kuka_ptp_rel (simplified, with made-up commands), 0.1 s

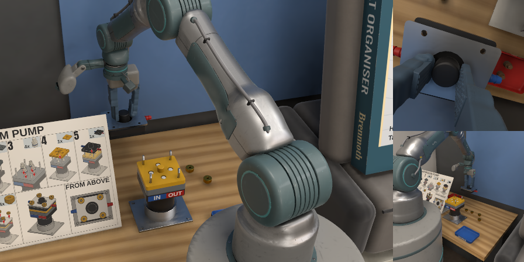R joints -17 59 68 0 52 13, 698 198 176, 1 0 -100, -7 100 0, 32. Torso joints 378. Base. Camera -619 366 1086, 77 -24 -59, -26 -96 5

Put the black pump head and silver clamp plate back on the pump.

PTP_REL {A1 -0.04, A2 -2.32, A3 0.17, A4 0.01, A5 2.15, A6 0.02}
GRIP(21.6)
